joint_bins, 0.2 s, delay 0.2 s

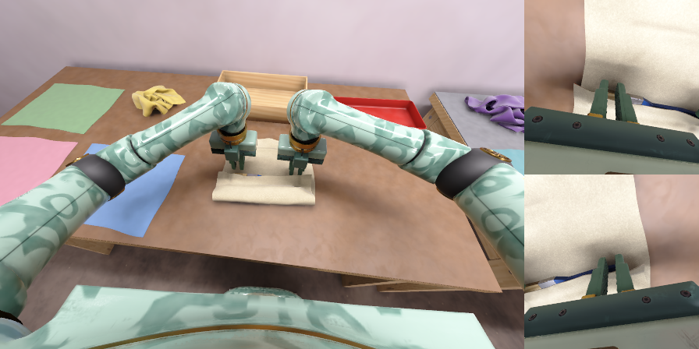R joints 74 23 -75 100 108 -122 -60, 473 -74 32, 0 -1 -100, -9 -100 1, 13. L joints 65 21 -61 99 109 -137 -66, 485 94 31, -1 1 -100, -2 -100 -1, 12. Torso joints 261. Base. Camera 169 4 481, 54 3 -84, 6 -100 0

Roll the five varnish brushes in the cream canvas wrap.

135 133 123 136 133 131 159 37 135 135 121 137 135 133 160 38 128 128 128 128
